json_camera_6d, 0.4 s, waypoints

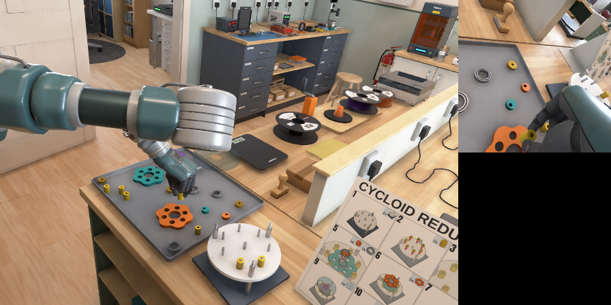R -131 107 920, -12 85 51, 99 16 -5, 2, tips 15 35 124, 16 59 126, 6 44 66, -10 40 58, -21 40 53. Base. Camera 659, 12 -85 -51
{"arm": {"position": [-0.131, 0.107, 0.920], "rotation": [0.127, -0.497, 0.859, 0.985, 0.164, -0.051], "gripper": 0.002, "thumb": [0.015, 0.035, 0.124], "index": [0.016, 0.059, 0.126], "middle": [0.006, 0.044, 0.066], "ring": [-0.010, 0.040, 0.058], "little": [-0.021, 0.040, 0.053]}, "base": [0.000, 0.000, 0.000]}

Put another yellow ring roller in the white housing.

{"arm": {"position": [-0.047, 0.124, 0.857], "rotation": [0.078, -0.501, 0.862, 0.991, 0.136, -0.011], "gripper": 0.000, "thumb": [0.016, 0.050, 0.120], "index": [0.018, 0.045, 0.121], "middle": [0.006, 0.044, 0.063], "ring": [-0.010, 0.041, 0.057], "little": [-0.021, 0.040, 0.052]}, "base": [0.000, 0.000, 0.000]}
